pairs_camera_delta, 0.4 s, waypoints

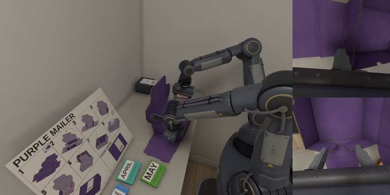R 204 37 953, -1 83 55, -89 -26 38, 67. L 128 185 771, 12 59 80, 44 -75 49, 0. Base. Camera 628, 0 -84 -54

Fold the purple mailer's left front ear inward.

R: position x=+1 y=+8 z=+6 rotation rx=-0.3 ry=+0.4 rz=-0.6 grip=-40 | L: position x=-1 y=-8 z=-7 rotation rx=-0.1 ry=+0.0 rz=+0.0 grip=+34 | base forward=+0 left=+0 turn_left=+0.0
